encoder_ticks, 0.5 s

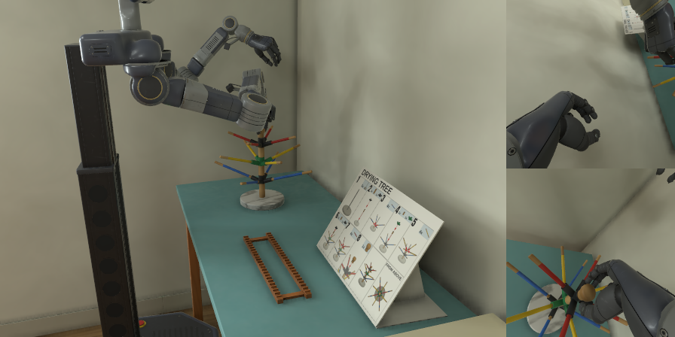R joints -4 73 -75 76 59 -65 16, 464 188 305, 0 -2 -100, 48 88 -1, 37, tips 16 21 124, 24 73 125, 6 73 126, -10 40 60, -22 40 54. L joints 66 78 -39 80 86 -81 -61, 565 410 533, 56 16 -82, -53 82 -20, 18, tips 15 -30 124, 24 -64 126, 6 -64 125, -10 -40 66, -21 -39 60. Torso joints 689. Base. Camera 158 -1484 718, 15 94 -32, 99 -17 -3
1997,2878,1200,2909,2724,1308,2230,37,16,21,124,24,73,125,6,73,126,-10,40,60,-22,40,54,2794,2933,1602,2953,3026,1122,1358,18,15,-30,124,24,-64,126,6,-64,125,-10,-40,66,-21,-39,60,689,0,0,2048

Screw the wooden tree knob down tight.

1906,2907,1304,2598,3107,1168,1392,36,16,21,124,23,73,125,6,73,126,-10,40,66,-21,40,58,2794,2933,1602,2953,3026,1122,1357,19,15,-30,124,24,-65,126,6,-64,125,-10,-40,65,-21,-39,60,689,0,0,2048
